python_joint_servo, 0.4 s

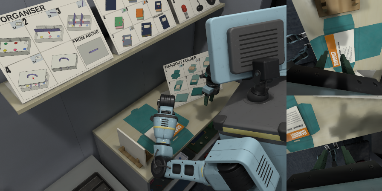R joints 86 68 -68 133 84 -93 74, 357 -277 159, 1 5 -100, -18 -98 -6, 45. L joints 70 6 -49 98 42 -115 119, 477 12 130, 12 -8 -99, 84 -53 15, 41. Torso joints 455. Base. Camera 3 733 1063, 50 -59 -63, -79 -61 -6
right.servo_j([1.505, 1.180, -1.184, 2.325, 1.461, -1.617, 1.288])
right.gripper.move(0.045)
left.servo_j([1.219, 0.100, -0.858, 1.711, 0.736, -2.003, 2.083])
left.gripper.move(0.041)
torso.move(0.455)
base.move(0.000, 0.000, 0.000)

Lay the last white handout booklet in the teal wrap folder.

right.servo_j([1.438, 1.265, -1.211, 2.446, 1.407, -1.548, 1.352])
left.servo_j([1.315, 0.235, -0.895, 1.735, 0.977, -1.982, 1.858])
